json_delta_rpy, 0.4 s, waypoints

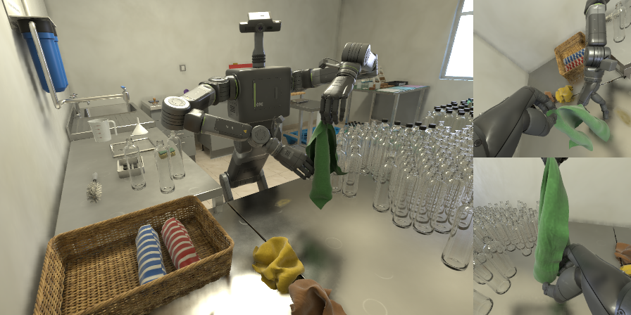R 430 -48 197, -13 66 -74, 97 23 3, 30, tips 15 25 124, 21 70 125, 4 70 125, -13 70 122, -27 72 109. L 501 -24 393, 0 0 -100, -32 95 0, 0, tips 15 -49 120, 22 -60 126, 4 -57 124, -13 -54 122, -28 -55 109. Base. Camera 1114 -633 604, -85 37 -38, 42 91 -4

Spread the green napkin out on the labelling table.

{"right": {"position": {"x": 0.0, "y": 0.0, "z": -0.1}, "grip": 0.26, "thumb": {"thumb_x": 0.1, "thumb_y": 1.8, "thumb_z": 0.2}, "index": {"index_x": 0.0, "index_y": -3.0, "index_z": 0.1}, "middle": {"middle_x": 0.0, "middle_y": -3.1, "middle_z": 0.6}, "ring": {"ring_x": 0.0, "ring_y": -5.5, "ring_z": 0.0}, "little": {"little_x": 0.0, "little_y": -5.4, "little_z": 0.0}}, "left": {"thumb": {"thumb_x": 3.1, "thumb_y": -18.3, "thumb_z": -9.8}, "index": {"index_x": -1.9, "index_y": 17.6, "index_z": -7.0}, "middle": {"middle_x": -0.3, "middle_y": 4.6, "middle_z": -2.2}, "ring": {"ring_x": 0.0, "ring_y": 0.1, "ring_z": 0.0}, "little": {"little_x": 0.1, "little_y": 0.0, "little_z": 0.0}}, "base": {"forward": 0.3, "left": 0.0, "turn_left": 0.0}}
